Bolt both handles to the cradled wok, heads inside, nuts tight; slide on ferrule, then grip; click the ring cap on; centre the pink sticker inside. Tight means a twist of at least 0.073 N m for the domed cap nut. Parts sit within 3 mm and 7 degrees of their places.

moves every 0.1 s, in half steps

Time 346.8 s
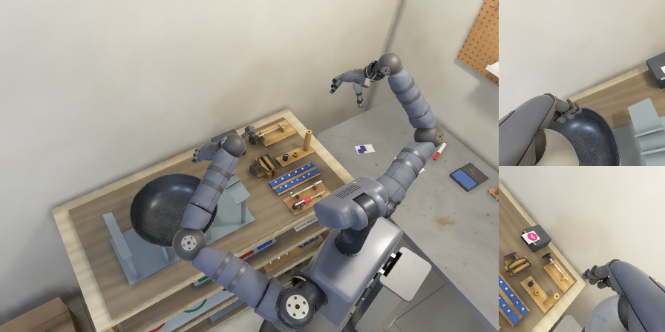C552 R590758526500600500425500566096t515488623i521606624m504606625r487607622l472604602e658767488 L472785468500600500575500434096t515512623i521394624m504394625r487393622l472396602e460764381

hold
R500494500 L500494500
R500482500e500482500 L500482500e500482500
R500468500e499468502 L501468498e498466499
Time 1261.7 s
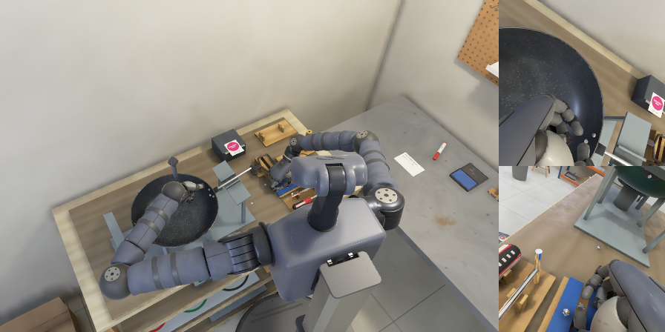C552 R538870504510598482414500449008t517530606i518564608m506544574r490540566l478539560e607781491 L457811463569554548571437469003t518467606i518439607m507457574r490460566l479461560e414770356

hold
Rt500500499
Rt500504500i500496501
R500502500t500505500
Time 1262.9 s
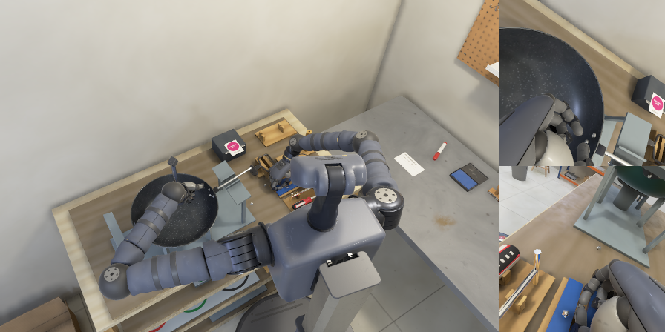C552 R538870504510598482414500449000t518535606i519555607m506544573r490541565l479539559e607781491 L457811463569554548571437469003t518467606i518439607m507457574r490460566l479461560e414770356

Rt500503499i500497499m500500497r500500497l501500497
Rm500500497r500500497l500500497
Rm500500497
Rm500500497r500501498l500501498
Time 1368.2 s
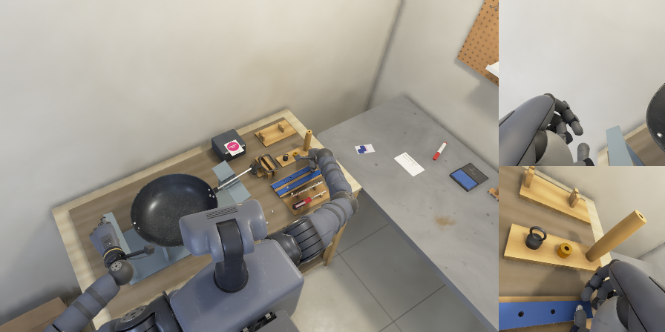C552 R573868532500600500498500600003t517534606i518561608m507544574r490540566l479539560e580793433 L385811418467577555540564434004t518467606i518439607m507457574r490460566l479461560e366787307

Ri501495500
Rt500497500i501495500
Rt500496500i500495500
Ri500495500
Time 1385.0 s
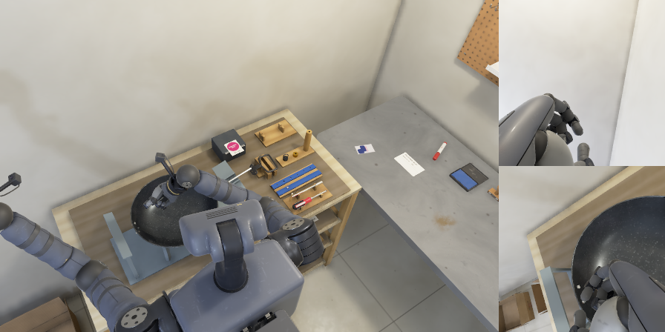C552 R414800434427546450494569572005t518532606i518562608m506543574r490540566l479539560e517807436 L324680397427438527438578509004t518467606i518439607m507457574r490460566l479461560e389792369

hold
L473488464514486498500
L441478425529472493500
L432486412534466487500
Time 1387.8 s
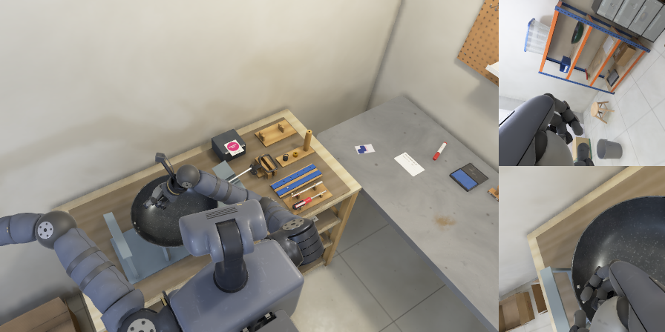C552 R414800434427546450494569572005t518532606i518562608m506543574r490540566l479539560e517807436 L293786335521584450578516560004t518467606i518439607m507457574r490460566l479461560e381731372

L518554513511502466500
L510528507506500483500
L504508502502500495500
hold
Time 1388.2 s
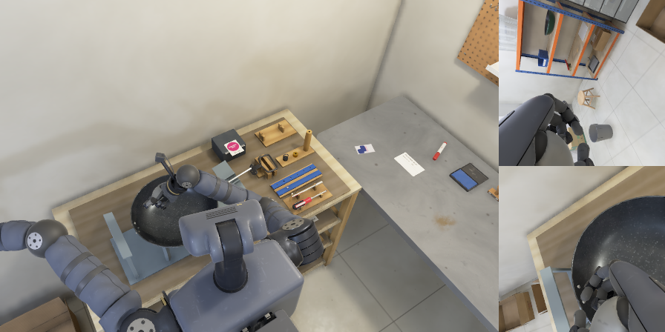C552 R414800434427546450494569572005t518532606i518562608m506543574r490540566l479539560e517807436 L296794337535582454580500560004t518467606i518439607m507457574r490460566l479461560e377733368

L501498498
Li500500501
Lt500503505i499496507
Lt500515514i497482515
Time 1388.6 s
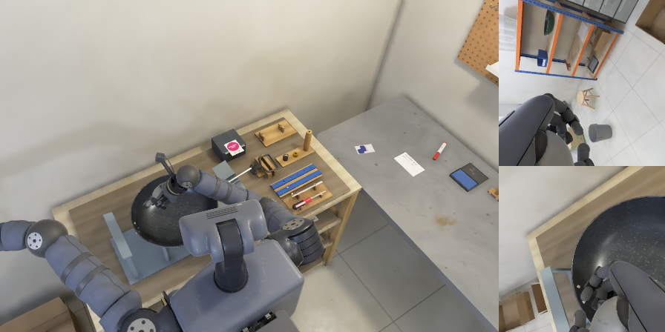C552 R414800434427546450494569572005t518532606i518562608m506543574r490540566l479539560e517807436 L296794337534582455580500560005t518467607i518438610m507457574r490460566l479461560e377733368

Lt501531518i496466516
Lt500538511i499465508
Li500475500
Lt497516498i501489498
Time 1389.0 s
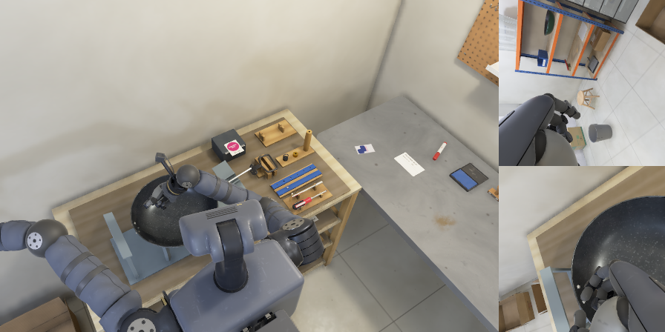C552 R414800434427546450494569572005t518532606i518562608m506543574r490540566l479539560e517807436 L296794337534582455580500560062t518505624i515399625m507457574r490460566l479461560e377733368

hold
hold
hold
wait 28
B500500496
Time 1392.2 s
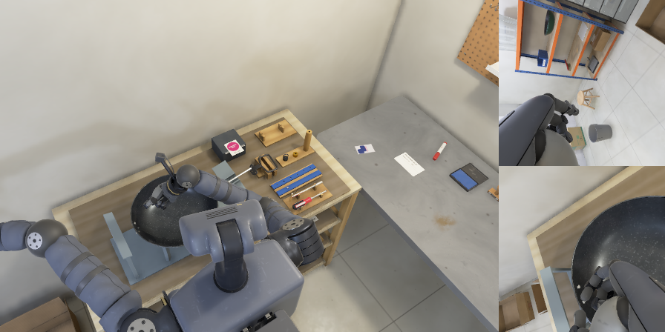C552 R414800434427546450494569572005t518532606i518562608m506543574r490540566l479539560e517807436 L296794337534582455580500560071t515512623i515395624m507457574r490460566l479461560e377733368

B500500490
B500500483
B500500477
L503498503 B500500470
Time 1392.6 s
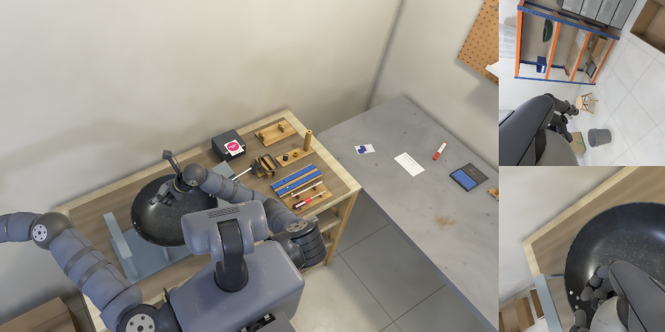C552 R420800439424546454498569572005t518532606i518562608m506543574r490540566l479539560e521807435 L296794348532582453583500555071t515512623i515395624m507457574r490460566l479461560e379733374

R502500501 B500500464
L501500503 B500500459
R504500502 L501500503 B500500453
B500500448
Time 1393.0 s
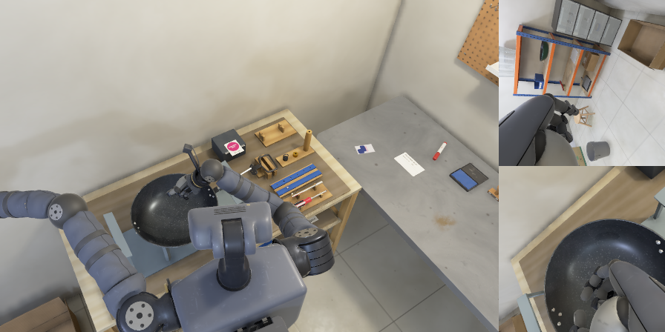C552 R435800448419546465508569572005t518532606i518562608m506543574r490540566l479539560e534807432 L300794375525582449590500544071t515512623i515395624m507457574r490460566l479461560e385733388

B500500443
L502498501 B500500438
L502498501 B500500433
B500500430
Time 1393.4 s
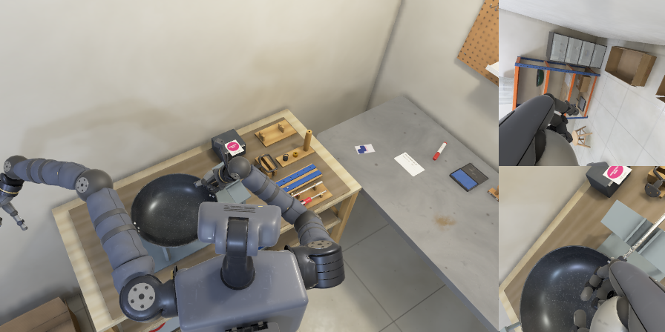C552 R458800458413546481521569569005t518532606i518562608m506543574r490540566l479539560e552807423 L312794412515582445597500526071t515512623i515395624m507457574r490460566l479461560e397733408

B500500426
B500500423
L502500501 B500500421
B500500419
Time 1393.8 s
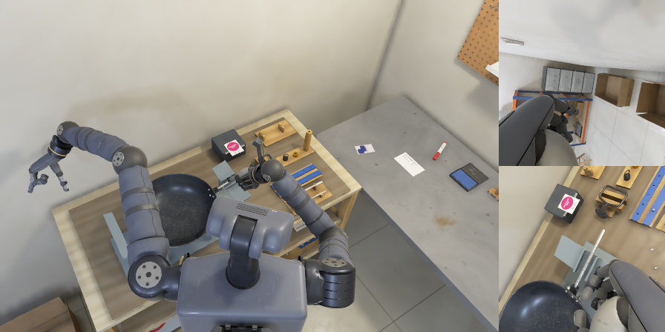C552 R488800463411546501537569562005t518532606i518562608m506543574r490540566l479539560e571807408 L336794453502582443600500503071t515512623i515395624m507457574r490460566l479461560e417733428

R503498499 B500500417
B500500415
L501498498 B500500415
B500500415
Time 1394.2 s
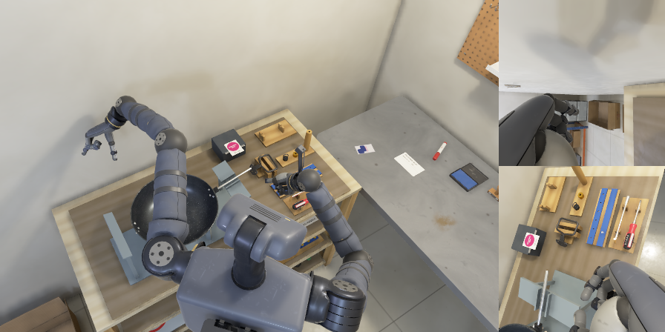C552 R522800461414546524551569551005t518532606i518562608m506543574r490540566l479539560e588807387 L372794490487582444597500477071t515512623i515395624m507457574r490460566l479461560e444733445

B500500415
B500500416
B500500417
B500500419
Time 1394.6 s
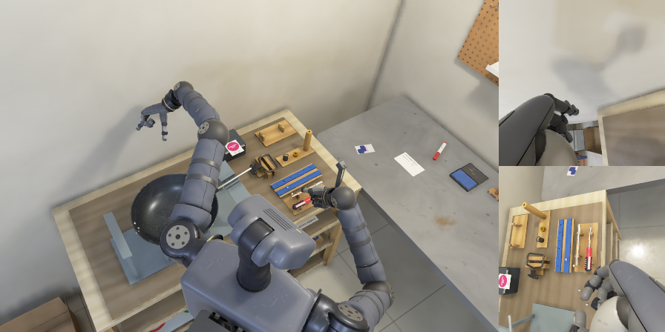C552 R554800451423546545562569536005t518532606i518562608m506543574r490540566l479539560e598807362 L415794516474582449588500453071t515512623i515395624m507457574r490460566l479461560e474733455

B500500422
R498500499 B500500425
B500500428
B500500432
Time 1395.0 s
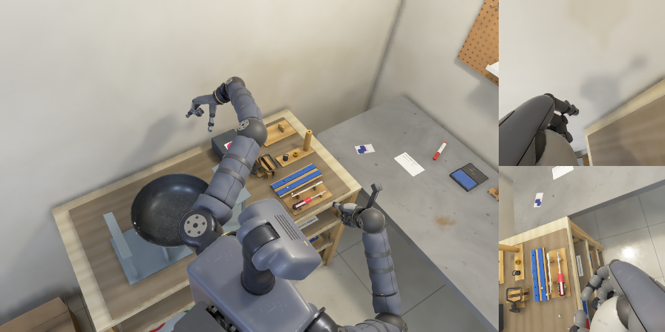C552 R579800435435546561569569521005t518532606i518562608m506543574r490540566l479539560e602807338 L459794530463582457576500435071t515512623i515395624m507457574r490460566l479461560e503733457

B500500437
L498500499 B500500441
B500500446
B500500451
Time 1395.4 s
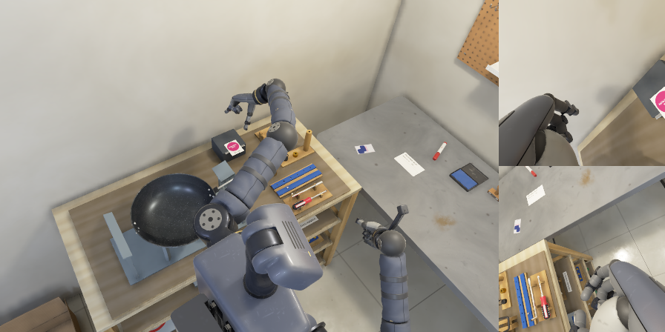C552 R595800419447546571571569509005t518532606i518562608m506543574r490540566l479539560e601807318 L493794533456582464563500423071t515512623i515395624m507457574r490460566l479461560e525733454

B500500457
R499500502 L496500500 B500500462
B500500468
B500500475
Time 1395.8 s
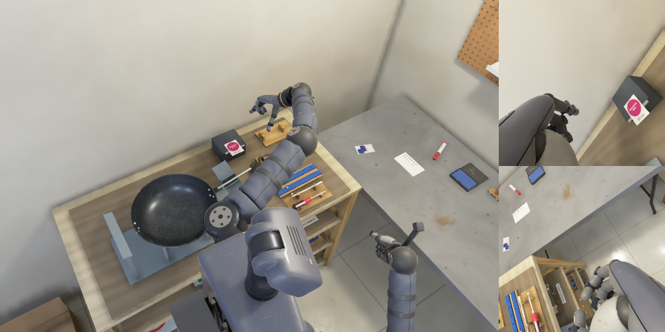C552 R604800408455546577572569501005t518532606i518562608m506543574r490540566l479539560e599807306 L515794532452582469554500416071t515512623i515395624m507457574r490460566l479461560e539733450

R497498501 B500500482
L497500501 B500500488
L496500500 B500500494
R499500502
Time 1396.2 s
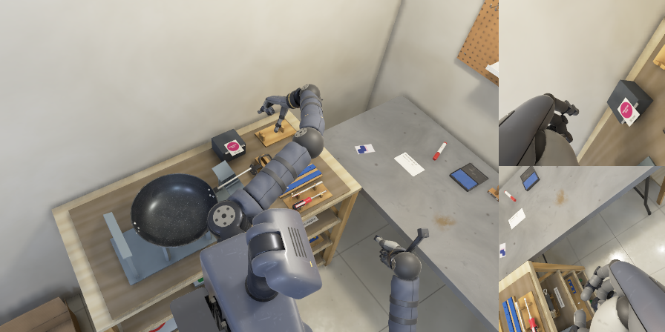C552 R606800404457546578572569499005t518532606i518562608m506543574r490540566l479539560e598807302 L521794532451582470552500414071t515512623i515395624m507457574r490460566l479461560e544733448

hold
hold
hold
hold
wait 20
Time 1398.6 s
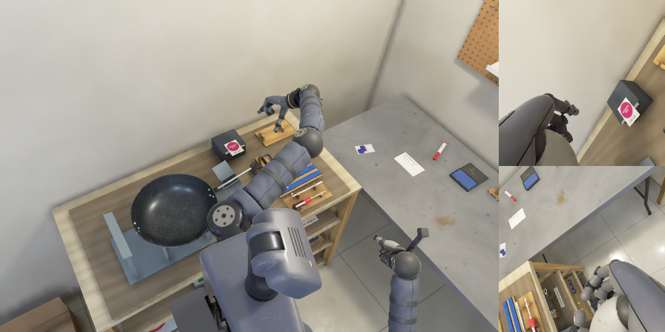C552 R606800405457546578572569499005t518532606i518562608m506543574r490540566l479539560e598807303 L521794532451582470552500414071t515512623i515395624m507457574r490460566l479461560e544733448

L502516501t500494502i500502501
L504536502t500484502i500510502
L506556505t500484501i500512501
L510572507t500489500i500511500
